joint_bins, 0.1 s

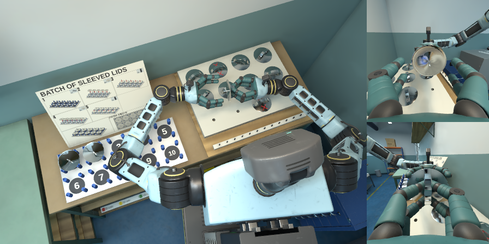R joints 31 42 -46 95 140 -53 1, 461 -20 1030, 1 100 0, 100 -1 0, 0, tips 18 -4 129, 19 6 130, -19 4 129, -19 -6 129. L joints 30 43 -43 94 141 -57 0, 464 40 1031, 0 -100 0, -100 0 0, 88, tips 19 52 131, 19 -52 131, -19 -52 131, -19 52 131. Torso joints 733. Base. Camera -45 227 2057, 36 -3 -93, -10 -100 0

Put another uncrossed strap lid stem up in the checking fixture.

128 128 128 128 128 128 128 1 128 128 128 128 128 128 128 128 128 128 128 128 128 126 124 130 130 135 128 211 128 129 128 128 127 128 128 127 128 128 129 128 127 128 128 128
